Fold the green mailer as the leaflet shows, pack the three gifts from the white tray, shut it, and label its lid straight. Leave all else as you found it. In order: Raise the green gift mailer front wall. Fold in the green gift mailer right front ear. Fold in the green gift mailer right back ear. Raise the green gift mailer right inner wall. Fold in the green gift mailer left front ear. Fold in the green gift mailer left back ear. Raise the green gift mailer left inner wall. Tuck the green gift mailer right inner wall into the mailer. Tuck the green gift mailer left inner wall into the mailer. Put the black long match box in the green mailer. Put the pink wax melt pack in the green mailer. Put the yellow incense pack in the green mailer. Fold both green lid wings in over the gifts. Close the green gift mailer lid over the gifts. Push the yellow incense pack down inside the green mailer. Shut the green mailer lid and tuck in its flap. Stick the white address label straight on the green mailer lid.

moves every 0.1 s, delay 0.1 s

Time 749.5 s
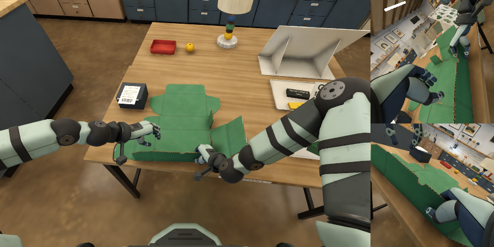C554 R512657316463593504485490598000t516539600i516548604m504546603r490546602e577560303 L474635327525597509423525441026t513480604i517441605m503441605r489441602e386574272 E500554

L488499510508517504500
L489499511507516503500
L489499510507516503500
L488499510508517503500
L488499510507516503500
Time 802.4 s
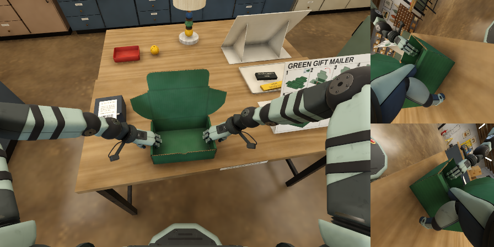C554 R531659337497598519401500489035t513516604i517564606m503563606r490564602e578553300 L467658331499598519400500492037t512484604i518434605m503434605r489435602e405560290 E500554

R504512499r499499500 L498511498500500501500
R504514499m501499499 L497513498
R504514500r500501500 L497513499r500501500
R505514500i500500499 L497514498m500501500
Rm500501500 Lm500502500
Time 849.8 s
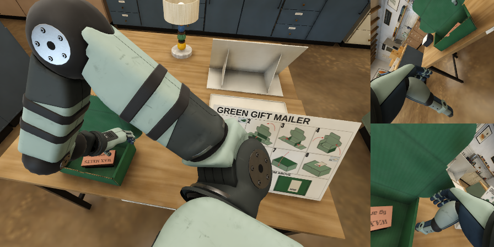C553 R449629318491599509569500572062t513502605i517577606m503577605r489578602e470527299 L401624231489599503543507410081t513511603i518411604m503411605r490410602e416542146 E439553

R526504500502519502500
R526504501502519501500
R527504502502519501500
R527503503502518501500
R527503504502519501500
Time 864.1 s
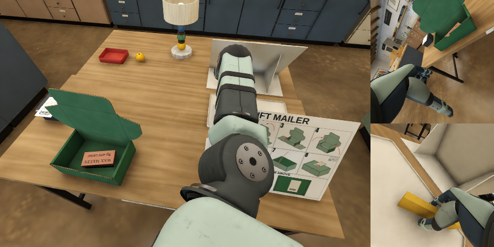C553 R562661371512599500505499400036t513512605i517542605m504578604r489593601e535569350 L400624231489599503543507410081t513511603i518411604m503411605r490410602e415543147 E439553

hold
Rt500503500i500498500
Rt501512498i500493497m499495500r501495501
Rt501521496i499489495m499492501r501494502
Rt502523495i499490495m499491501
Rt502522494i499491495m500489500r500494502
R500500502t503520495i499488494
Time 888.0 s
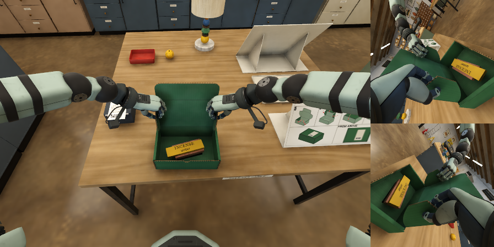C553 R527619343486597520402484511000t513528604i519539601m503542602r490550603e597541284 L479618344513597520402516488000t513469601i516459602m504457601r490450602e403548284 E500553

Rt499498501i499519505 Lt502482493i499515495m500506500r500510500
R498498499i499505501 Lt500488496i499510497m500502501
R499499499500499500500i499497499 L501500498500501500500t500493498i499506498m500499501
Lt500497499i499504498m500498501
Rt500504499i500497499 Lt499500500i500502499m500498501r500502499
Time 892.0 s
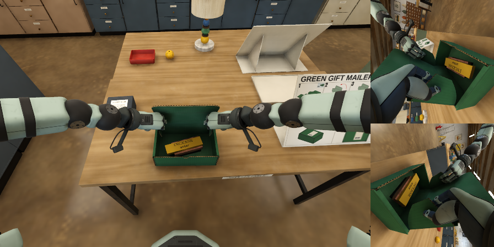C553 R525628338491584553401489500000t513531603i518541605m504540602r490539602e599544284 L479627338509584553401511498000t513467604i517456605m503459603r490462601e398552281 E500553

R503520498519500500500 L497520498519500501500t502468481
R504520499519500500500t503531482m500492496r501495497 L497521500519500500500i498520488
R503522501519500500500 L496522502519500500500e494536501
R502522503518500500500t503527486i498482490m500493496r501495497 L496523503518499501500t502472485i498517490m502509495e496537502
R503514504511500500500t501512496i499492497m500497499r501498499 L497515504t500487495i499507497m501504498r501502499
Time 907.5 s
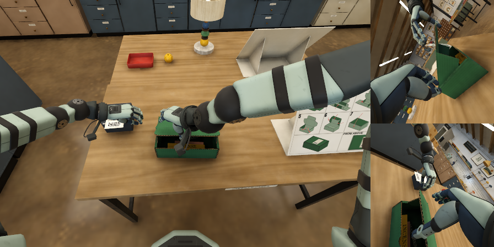C553 R491612324489599511430485570081t512492604i518588604m503589605r489589602e568524286 L458633351545587519413547489005t512470605i518452605m503452605r489452602e395568281 E500553

R515497451497500503500t500504500i500490500m500490500r500490500 L507505530
R515517458497501505500t500503500i500496500m500494500r500490500 L512506529501501500500
R514534471497504506500t500503500i500496500m500495500r500496500 L518507526501501501500
R511546488497506506500i500499500m500499500r500497500 L524508522
R508551503498508506500t501516499i500491500m500496500e509555540 L528507517500500500500
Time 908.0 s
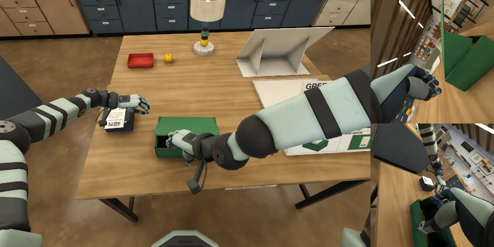C553 R498615303483598507433483572060t513504605i518576606m503576605r490575602e573522283 L463636367546587518412547492005t512470605i518452605m503452605r489452602e409578293 E500553

R508550516499512506500t500501500i500499500m500497500e512560536 L531506512
R509543524499515505500t500506500i500496500m500496500 L532506508
R510529529500517503500t499493500i500502500m500499500 L532506504
R509518531501518501500 L532507503
R507516530501516500500m500501500 L531508501
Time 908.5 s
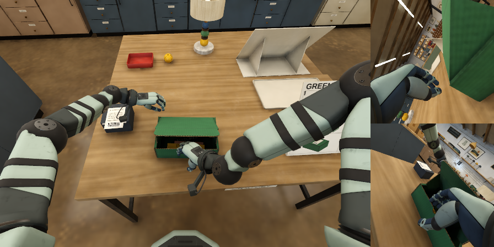C553 R502638311475596509453480586048t513511605i518571606m503572605r490574602e575546297 L479640373546587518412548492005t512470605i518452605m503452605r489452602e422584298 E500553

R505521526500514500500 L531509499
R504523516500508500500 L529511494
R502521506 L527513488
R500512499 L521512486
R500503498 L514509488
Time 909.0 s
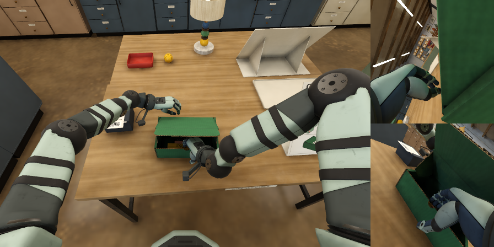C553 R504650323478596514471480593054t512506605i518573606m503573605r490574602e569554301 L496647371546587518413548491005t512470605i518452605m503452605r489452602e431588300 E500553

Re504503500 L507505492
Lt500499500
Lt501499500
L501500498
hold
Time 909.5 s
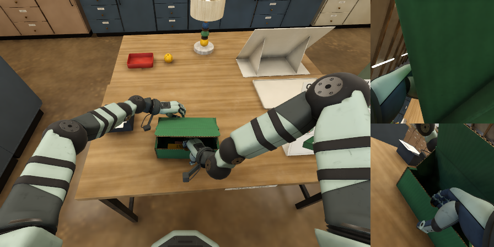C553 R504650323478596514471479593054t512506605i518573606m503573605r490574602e570555302 L499649369546587518412548491004t512469605i518452605m503452605r489452602e431588301 E500553

hold
R499499499 Lt501500500
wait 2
R500499499
hold
Lt502501500
R501503496t501496500i500504500m500504500r500504500
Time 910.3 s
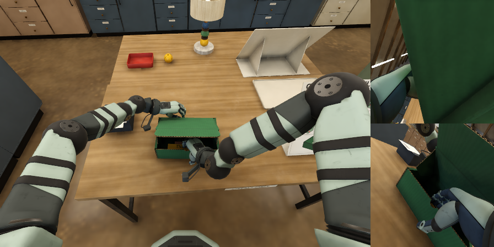C553 R504650323478596514471479593054t512506605i518573606m503573605r490574602e569555302 L499649369546587518412548492004t512469604i518452605m503452605r489452602e431588301 E500553

R502510492500501500500t501495500m500505500
R502515491 Lt501501500
R501515494t500498500
R500510500
R500507504 Lt500501500
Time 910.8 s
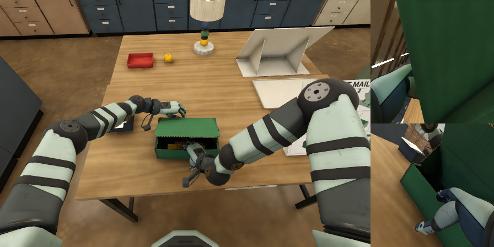C553 R504655321477596516472478593064t513501605i518577606m504578604r490578602e568560303 L499649369545587518412547492004t513469604i518452605m503452605r489452602e431588301 E500553

R500506509 L500500499500500500500
R501505512
R502505514m499503502r499504500 Lt501500500
R502505514498500500500m499504502
R502504511r499505500
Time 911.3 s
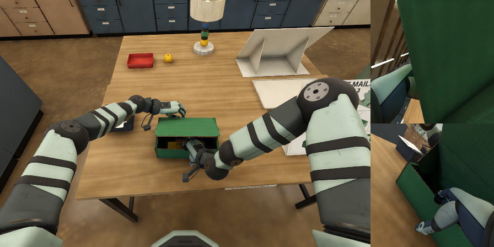C553 R504654326477596516472477593061t513501605i518577606m504573604r490576602e568559303 L499649369545587518412547492004t512469604i518452605m503452605r489452602e431588302 E500553

Rm498507502r499504500
Rm498508502
Rm498508502
Rm498507502r500499500 Lt501500501
hold
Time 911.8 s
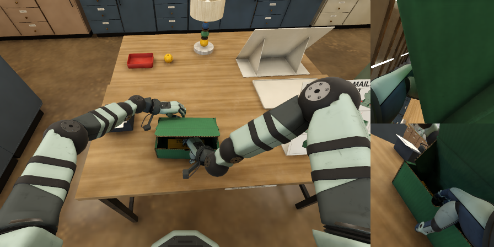C553 R504654328477596516472477593063t513501605i518577606m504577605r489580602e568559303 L499649369545587518412547492004t512469604i518452605m503452605r489452602e431588301 E500553

R501499500t500497500i500504500m498509501r501501500
R501484498t500494500i500507500m498514500r501505500 Lt501500500
R499468493498499499500t500491499i500509499m499517498r500507500
R495461478499495496500t500491499i500508499m501508499r500509500
R492465463499492493500m502500500r500506500 L501498497501500500500
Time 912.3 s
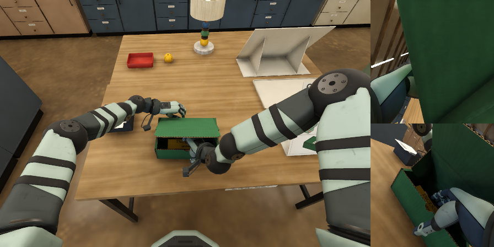C553 R504644323479597514468480593081t513492604i518586605m502593605r489586602e568549299 L499649368545587517412547492004t513469605i518452605m503452605r489452602e431588300 E500553

R488477453499490490500r500504500 L502498497502502500500
R486481452498488489500i500501500 L504498497502503500500
R485472460495489488500 L504499497502503501500
R487459471492492488500m500499500e489455471 L505499497502503501500
R491450483490495490500 L506498496502504501500
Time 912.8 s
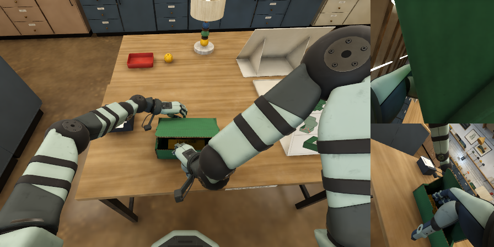C553 R499631303494600506450492586081t513489603i518589604m504590605r489590602e553533293 L500649368545587518412547497005t513469605i518452605m503452605r489452602e433588301 E500553

R492445493488497491500 L506499497502504501500t500500499
R492445504486499491500 L506499497502503501500
R491449513484500491500 L505499497502503501500
R491460525483500491500 Lt500501500i500499500
R491475536483501490500 Lt500496499i500502500m500501500
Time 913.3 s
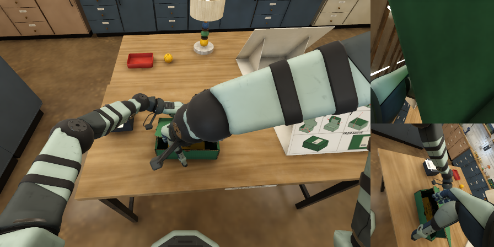C553 R494602306513597480448524582081t513489603i518589604m504590605r489590602e559516279 L503648367545587518411545504005t513470604i518453605m503452605r489452602e435588302 E500553

R492493547484502490500 Lt501492498i500504499m500502499
R494509551485503491500
R496523549488503493500 Lt499503501i500498500m500499500r500499500
R497531543491502494500 Li500497501
R498534535493502496500 Lm500499501
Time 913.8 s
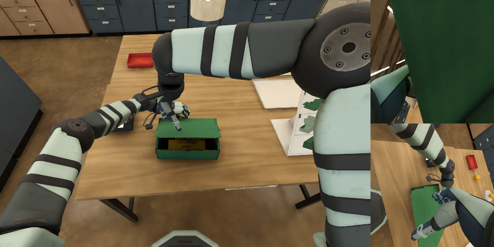C553 R491606328525586457457550575081t513489603i518589604m504590605r489590602e543524286 L503648367545587518411545504000t513466603i518454605m503453604r489452602e435588301 E500553

R498529525495501497500 Lt500502501
R500515512 Lr500501500
R501504502
hold
hold
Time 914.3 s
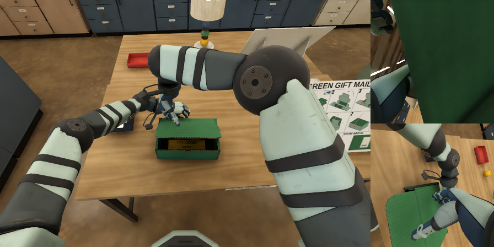C553 R490616337528582451459557572081t513489603i518589604m504590605r489590602e530537291 L503648367545587518411545504005t513469605i518452606m503452605r489452602e435588302 E500553

hold
hold
R501500499
hold
hold
R503509490502501501500
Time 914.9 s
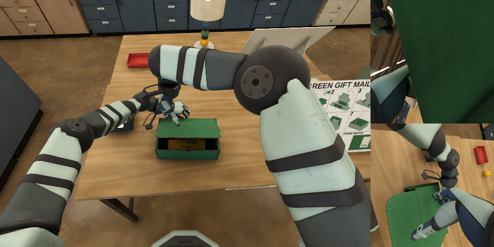C553 R490616337528583451459556572081t513489603i518589604m504590605r489590602e530538291 L503648367545587518411545504005t513469605i518452605m503452605r489452602e435588302 E500553

R504519482504501502500
R505523480509500505500
R504522482514500508500e535499509
R504523482516500509500
R503524484516500509500
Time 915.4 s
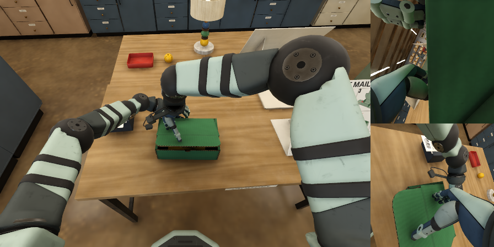C553 R491628329519593467455538581081t513489603i518589604m504590605r489590602e545536295 L503648367545587518411545504005t513469605i518452605m503452605r489452602e435588302 E500553

R502525487515500509500
R502526489515500508500
R503527491515499508500
R502526492515499508500
R502519494515500508500
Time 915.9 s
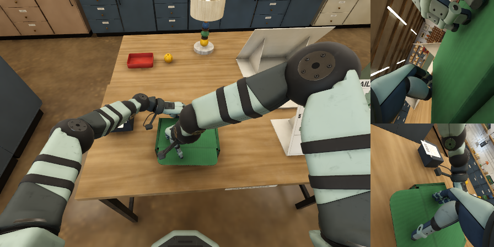C553 R492642324503600495451506587081t513489603i518589604m503590605r489590602e550541298 L503648367545587518411545504005t513469605i518452606m503452605r489452602e435588302 E500553

R502511496514500508500
R502508498513500508500
R502507499513499507500m501498500
R502506501512497507500
R502505503511496506500t500503501m500499500
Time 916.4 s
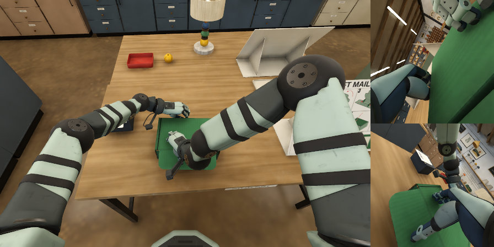C553 R492645324488598519451478585081t513486602i518589604m504589605r489590602e553547301 L503648367545587518411545504005t513469605i518452605m503452605r489452602e435588302 E500553

R501503506510494505500t500505502
R500502507508492504500t499506502m500501500e509506502
R501500506505494503500t498507502
R501500504503497501500t497507502
R500500503t496508502
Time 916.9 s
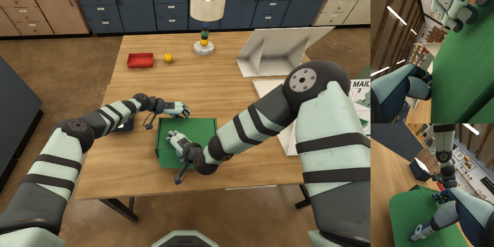C553 R492645326480594526446467578081t516486602i518589604m504590605r489590602e556549301 L503648368545587518411545504005t513469605i518452605m503452605r489452602e435588302 E500553

Rt495508502 Li500501500
R499500503502499500500t495509502
R499500505505497502500t494510503
R499499507508494505500
R500495509509493506500t494511503
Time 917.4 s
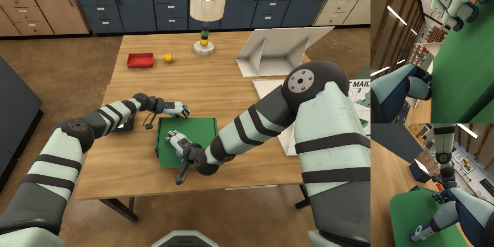C553 R491645326478593529445464575081t515486602i518589604m504590605r489590602e556549302 L503648368545587518411545504004t512469605i517452606m503452605r489452602e435588302 E500553

R500489510509492506500t493512503
R500480511509491505500t492513503
R499473512507491503500t492513503 Li501500499
R499471513504494501500t493512502 Lt501500499
R499473512501497500500t496507501
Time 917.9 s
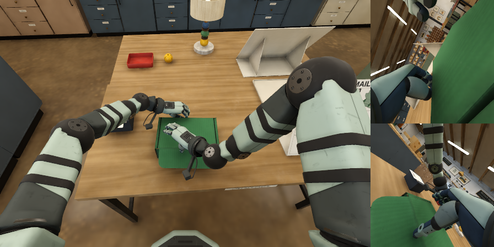C553 R491635331466587535439452563080t508497605i518589604m504590605r489590602e557544299 L503648367545587518411545504004t513469604i518453605m503452605r489452602e435588302 E500553

R498479512498498497500t499501500
R498486513495499494500t502495499
R498493514493500493500t504491498 Lt500500501i500499501
R498498512493500493500t505492498
R499499507495500495500
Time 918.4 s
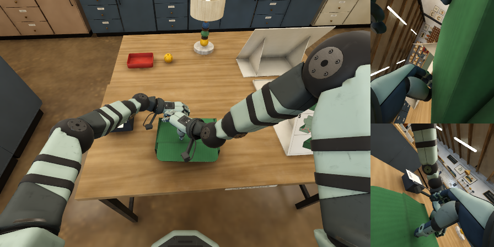C553 R490629338474593526434463566081t511492604i518589604m504590605r489590602e554534294 L503648367545587518411545504005t513469604i518452605m503452605r489452602e435588302 E500553

Rt502497500 Li499500500
hold
Rt500499500
R501499500500501499500
R500497504496503496500 L500498498
R500494508491505492500
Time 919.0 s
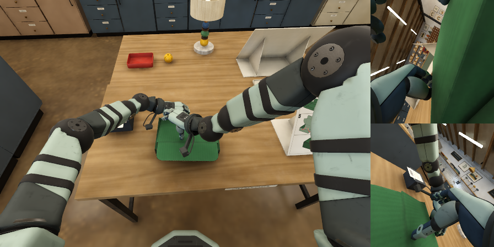C553 R490629339476594524434466567081t513490603i518589604m504590605r489590602e553533293 L503648367545587518411545504005t513469605i517452605m503452605r489452602e435588302 E500553

R500492509488507490500 L500497497500499500500
R501492510487507490500 L500497497
R500492510487507490500 L500497497
R501493510487507490500
R501493510487506491500 L501498498i501501500
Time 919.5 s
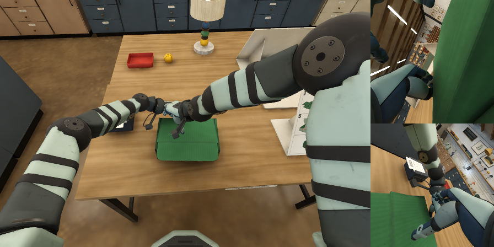C553 R491626343494600505438492578081t513489603i518589604m504590605r489590602e545527289 L503647367545587518411545503004t513469605i517452605m503452605r489452602e434586302 E500553

R502493508487506491500
R502492503487506491500
R502491494486506492500
R502490480487506493500
R502488469488506494500
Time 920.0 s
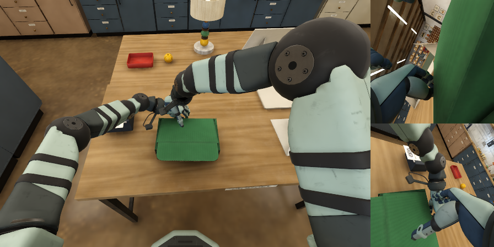C553 R492622344511597477450525583081t513489603i518589604m504590605r489590602e537527287 L503647366545587518411545503004t513469605i518452605m503452605r489452602e433586301 E500553

R502489465490505495500
R503491470493503497500
R502495483496502498500 Li499500500
R501498494
hold
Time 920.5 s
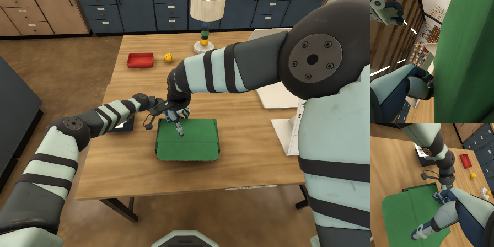C553 R493618331515592464458539582081t513489603i518589604m504590605r489590602e537523283 L503647367545587518411545503004t513469605i518453605m503452605r489452602e433586302 E500553

hold
R501499499
hold
L501498498
R501499499
hold
